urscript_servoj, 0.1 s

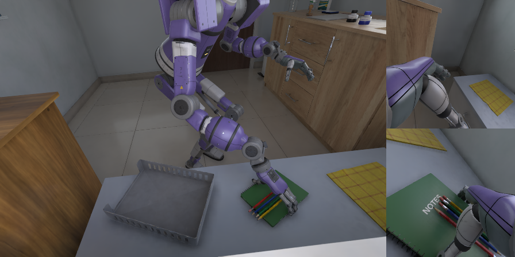R joints 46 23 -21 74 5 -40 32, 540 -259 2, 1 -1 -100, 99 -13 1, 96, tips 18 -38 105, 17 129 108, 3 128 110, -13 127 107. L joints -4 31 18 137 26 -33 70, 418 261 273, 50 -58 -64, -79 -61 -6, 96, tips 15 12 123, 21 -106 124, 4 -106 125, -13 -107 122. Torso joints 195. Camera 617 -750 657, -55 59 -59, 76 65 -7
servoj([0.8048, 0.4015, -0.3636, 1.2956, 0.0868, -0.6896, 0.5528]) # right
rq_move(0) # right
set_thumb([0.018, -0.038, 0.105]) # right
set_index([0.017, 0.129, 0.108]) # right
set_middle([0.003, 0.128, 0.110]) # right
set_ring([-0.013, 0.127, 0.107]) # right
servoj([-0.0772, 0.5461, 0.3098, 2.3943, 0.4572, -0.5760, 1.2191]) # left
rq_move(0) # left
set_thumb([0.015, 0.012, 0.123]) # left
set_index([0.021, -0.106, 0.124]) # left
set_middle([0.004, -0.106, 0.125]) # left
set_ring([-0.013, -0.107, 0.122]) # left
set_torso([0.195])

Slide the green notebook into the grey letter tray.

servoj([0.8156, 0.4536, -0.4466, 1.2701, 0.1810, -0.5808, 0.4543]) # right
set_thumb([0.016, -0.022, 0.115]) # right
set_index([0.020, 0.121, 0.112]) # right
set_middle([0.004, 0.124, 0.112]) # right
set_ring([-0.012, 0.126, 0.108]) # right
servoj([-0.0738, 0.5459, 0.3086, 2.3951, 0.4558, -0.5804, 1.2198]) # left
